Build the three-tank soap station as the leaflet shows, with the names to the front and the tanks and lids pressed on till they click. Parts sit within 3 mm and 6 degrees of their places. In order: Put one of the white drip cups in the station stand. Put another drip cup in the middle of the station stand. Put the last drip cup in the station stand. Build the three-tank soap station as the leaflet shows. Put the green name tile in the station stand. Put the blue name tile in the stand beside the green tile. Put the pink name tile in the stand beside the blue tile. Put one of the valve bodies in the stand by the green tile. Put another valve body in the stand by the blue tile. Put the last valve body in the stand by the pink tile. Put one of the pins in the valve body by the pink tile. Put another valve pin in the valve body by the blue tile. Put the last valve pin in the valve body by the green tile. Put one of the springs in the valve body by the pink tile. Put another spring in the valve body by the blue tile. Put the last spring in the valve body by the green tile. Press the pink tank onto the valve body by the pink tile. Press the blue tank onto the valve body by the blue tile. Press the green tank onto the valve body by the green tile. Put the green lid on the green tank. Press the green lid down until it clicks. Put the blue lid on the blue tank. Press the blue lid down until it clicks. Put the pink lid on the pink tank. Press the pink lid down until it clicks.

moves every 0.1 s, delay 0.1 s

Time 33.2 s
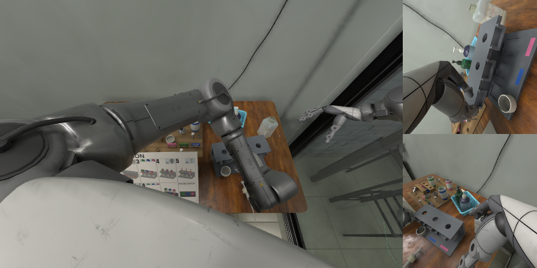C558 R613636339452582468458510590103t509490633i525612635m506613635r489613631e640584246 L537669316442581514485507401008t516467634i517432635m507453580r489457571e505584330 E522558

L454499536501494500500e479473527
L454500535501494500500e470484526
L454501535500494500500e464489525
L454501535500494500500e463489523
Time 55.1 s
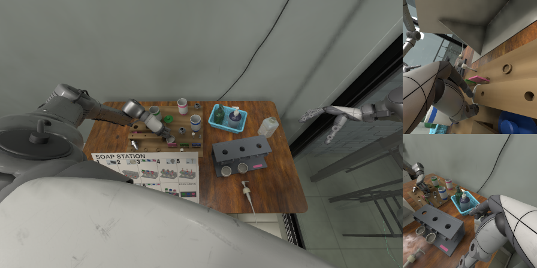C558 R614636338452582468458510590103t509490633i525612635m506613635r489613631e642584245 L451698372546588515436521574007t516466634i516432636m507453580r489457571e402593332 E522558

L500506499
hold
L500499499
hold
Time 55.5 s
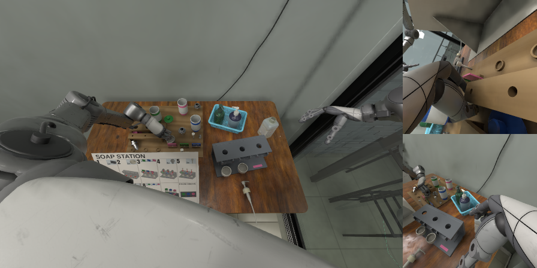C558 R614636338452582468458510590103t509490633i525612635m506613635r489613631e642584245 L452702372546588515436521574007t516466634i516432636m507453580r489457571e405597331 E522558

Li500503500
Lt501496501i501506500
Li501507500
Lt501496500i501507499
Lt501494500i501507500
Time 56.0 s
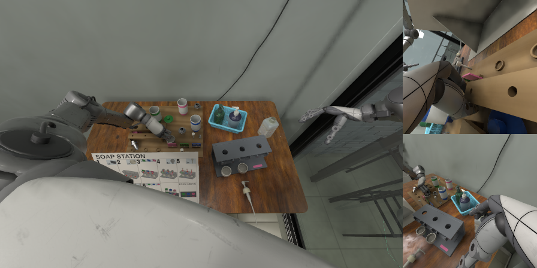C558 R614636338452582468458510590103t509490633i525612635m506613635r489613631e642584245 L452702372546588515436521574001t516463635i517438636m507453580r489457571e405597331 E522558

Lt501494500i501506500
Lt500499500i500503500
Lt501490496i501509496m500500498r500500499
Lt503475489i504522488m500500496r500500497
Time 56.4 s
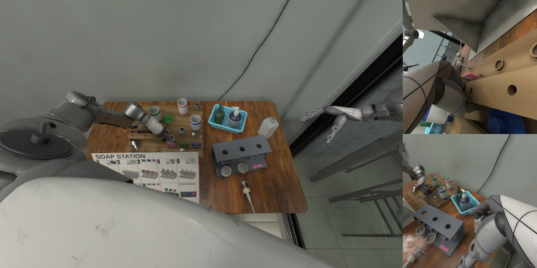C558 R614636338452582468458510590103t509490633i525612635m506613635r489613631e642584245 L452702372546588515436521574000t517461635i518444636m507453580r489457571e405597330 E522558

Lt504466483i506529482
L500497498t504465481i507531480m500500497r500500497
L500486498t505464481i507531480m500500497r500500497
L500473498t504465481m500500497r500500497
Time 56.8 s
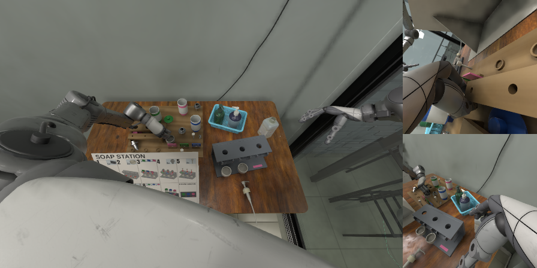C558 R614636338452582468458510590103t509490633i525612635m506613635r489613631e642584245 L452702372546588515436521574000t517458633i519446634m507453576r489457568e405597330 E522558

L499461498t504465481m500500497r500500497
L499455498t504465481m500500497r500499497
L500453499t504466482i507532479m500500497r500499497
L505455501t504466482m500500497r500499497
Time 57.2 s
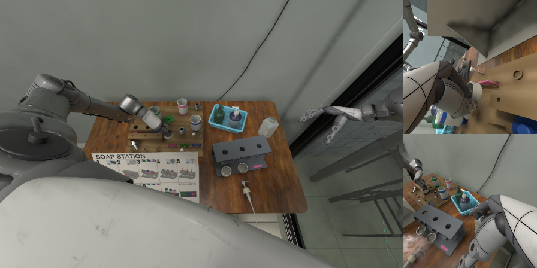C558 R614636338452582468458510590103t509490633i525612635m506613635r489613631e642584245 L452686372545588516435520574000t517457633i518446634m507453572r489456564e395583332 E522558

L519463504501498499500t504466482m500500497e494473507
L536474508502495500500t504466481m500499497r500499498
L547482510502494500500t503468484i506530482
L552487510502494500500t504467483i507531481r500498499
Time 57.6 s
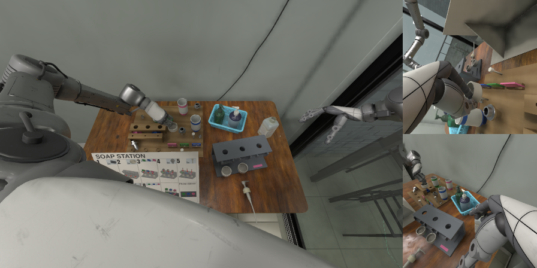C558 R614635338452582468458510590103t509490633i525612635m506613635r489613631e642584246 L462672374544588520432518571000t517457633i519446634m507452568r489455561e390571335 E522558

L553489510503493500500t504466482i507532479
L552489509503493500500t504466482
L552486506503493500500t504466482
L552483503502492500500t504466482
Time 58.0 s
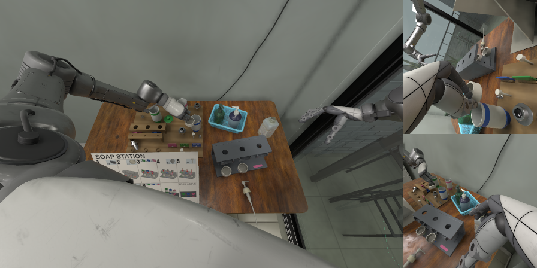C558 R614635338452582468458510590103t509490633i525612635m506613635r489613631e642584245 L484668379541587527425516564000t517458633i518446634m507452568r489453560e397571339 E522558

L552482501501491501500t504466482
L552482499501491501500t504466482
L552480498502491501500t504466482
L551479495501491501500t504466482
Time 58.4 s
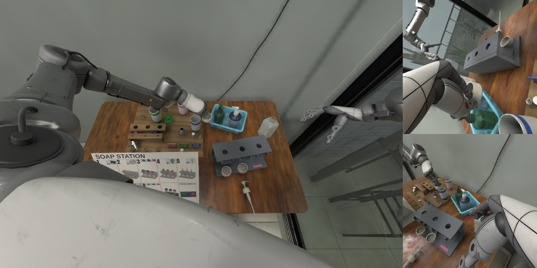C558 R614635338452582468458510590103t509490633i525612635m506613635r489613631e642584245 L506661380536587533417513555000t517458633i518446634m507452568r489453560e405570344 E522558

L550479492501490501500t504466482
L549478488500489501500t504466482
L549477484500488502500t504466482
L548478482500487503500t504466482
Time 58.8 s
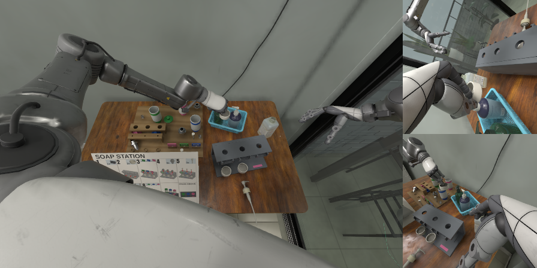C558 R614636338452582468458510590103t509490633i525612635m506613635r489613631e641584245 L527653377528588538410511541000t517458633i518446634m507452568r489453560e417567350 E522558

L547479478499486503500t504466482
L545481474499484503500t504466482e546489511
L540484471499483504500t504466482e547493508
L533489470499483505500t504466482
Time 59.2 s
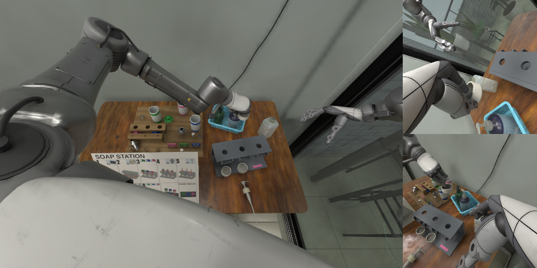C558 R614636338452582468458510590103t509490633i525612635m506613635r489613631e641584245 L546645367515590541402507520000t517458633i518446634m507452568r489453560e434560356 E522558

L527494471500482504500t504466482
L523499471501482504500t504466482
L519503472501482503500t504466482
L517505473501481502500t504466482e542516493
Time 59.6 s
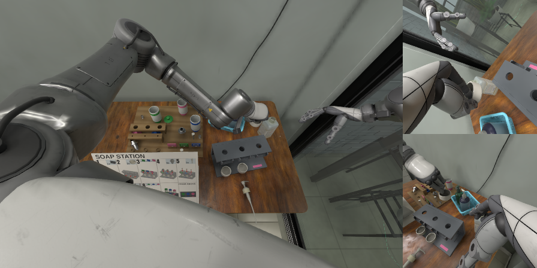C558 R614636338452582468458510590103t509490633i525612635m506613635r489613631e641584245 L557643356498591542400501494000t517458633i518446634m507452568r489453560e453561357 E522558

L515508474501481502500t504466482
L514511474502482501500t503466482
L513514474502482500500t503466482
L511516473503481499500t503466482
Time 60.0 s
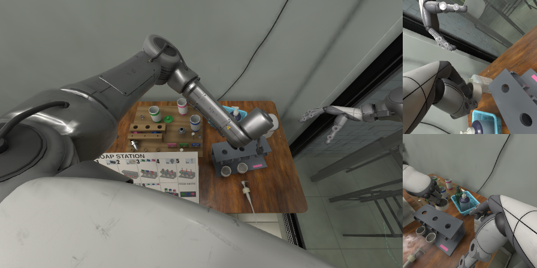C558 R614636338452582468458510590103t509490633i525612635m506613635r489613631e641584245 L563647345485590541405499468000t517458633i518446634m507452568r489453560e469569353 E522558

L511516472503481499500t503466482
L511516471504482498500t503466482e535530474
L511516469504482497500t503466482e534530471
L511515468505483495500t503466482e531531468
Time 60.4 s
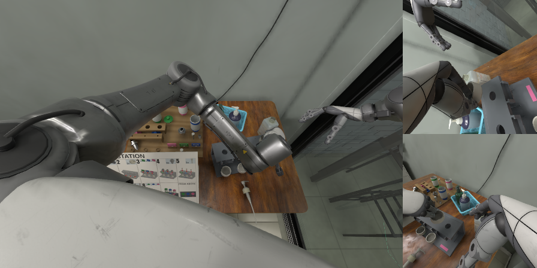C558 R614636338452582468458510590103t509490633i525612635m506613635r489613631e641584245 L568654333476589540418503443000t517458633i518446634m507452568r489453560e483582344 E522558

L510514467505483494500t503466482e529531465
L510513466506483494500t503466482
L509514467506484494500t503466482
L507518471505486494500t503466482
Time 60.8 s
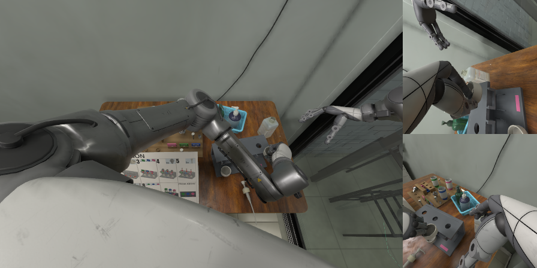C558 R614636338452582468458510590103t509490633i525612635m506613635r489613631e641584246 L572660320474588540435514425000t517458633i518446634m507452568r489453560e495595330 E522558

L504529483503492496500t503466482e508526468
L501539495t503466482e497528473
L498544503501500499500t503466482e490531474
L497545505t503466482e488531473
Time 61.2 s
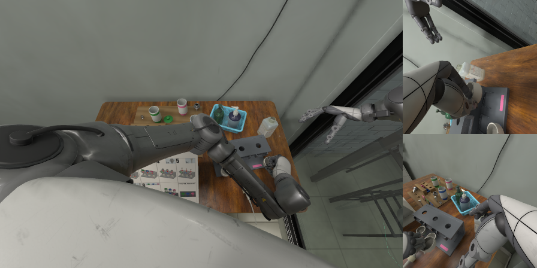C558 R613636339452582468458510590103t509490633i525612635m506613635r489613631e641584246 L574673314473588540444520419000t517458633i518446634m507452568r489453560e499607316 E522558

L497544505t503466482e490526474
L497542506t503466482e495517478
L496535509t503466482e498509486
L496524511t503466482
